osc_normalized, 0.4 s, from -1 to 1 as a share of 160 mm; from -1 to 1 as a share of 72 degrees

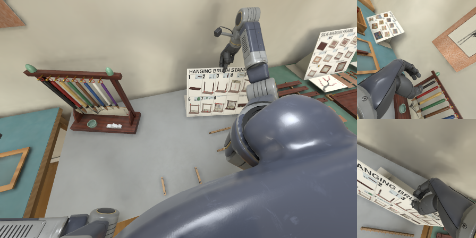R 473 -554 256, -40 19 -90, 80 -41 -44, 0, tips 16 39 123, 23 53 124, 6 52 125, -10 43 56, -22 42 51. L 510 381 339, 76 -65 -3, -65 -76 2, 22, tips 15 -29 124, 24 -65 125, 6 -65 125, -10 -41 66, -21 -39 60. Base. Head -30 57. Camera 93 -37 673, 46 -27 -84, -51 -86 0

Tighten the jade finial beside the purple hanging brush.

[-0.095, 0.048, 0.055, -0.021, -0.047, 0.001, 1.00, 0.000, 0.000, 0.000, 0.000, 0.000, 0.000, 0.000, 0.000, 0.000, 0.000, 0.000, 0.000, 0.000, 0.000, 0.000, 0.000, 0.000, 0.000, 0.000, 0.000, 0.000, 0.55, 0.000, 0.000, 0.000, 0.000, 0.000, 0.000, 0.000, 0.000, 0.000, 0.000, 0.000, 0.000, 0.000, 0.000, 0.000, 0.000, 0.000, 0.000, 0.000, 0.000]
